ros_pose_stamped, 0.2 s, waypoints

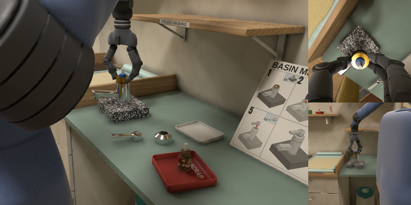R 630 292 153, -1 0 -100, 47 -88 0, 40, tips 0 -32 176, 15 29 177, -15 32 178. Camera -50 -581 439, 66 67 -34, 72 -69 3
pose: {position: {x: 0.6299, y: 0.2924, z: 0.1534}, orientation: {x: 0.970, y: 0.244, z: -0.004, w: 0.001}}
gripper: {position: 0.0402}
thumb: {thumb_x: 0.0000, thumb_y: -0.0321, thumb_z: 0.1757}
index: {index_x: 0.0152, index_y: 0.0293, index_z: 0.1773}
middle: {middle_x: -0.0152, middle_y: 0.0318, middle_z: 0.1778}

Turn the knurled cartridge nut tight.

pose: {position: {x: 0.6311, y: 0.2923, z: 0.1542}, orientation: {x: 1.000, y: 0.010, z: -0.004, w: 0.000}}
gripper: {position: 0.0249}
thumb: {thumb_x: 0.0000, thumb_y: -0.0104, thumb_z: 0.1682}
index: {index_x: 0.0152, index_y: 0.0138, index_z: 0.1728}
middle: {middle_x: -0.0152, middle_y: 0.0122, middle_z: 0.1723}
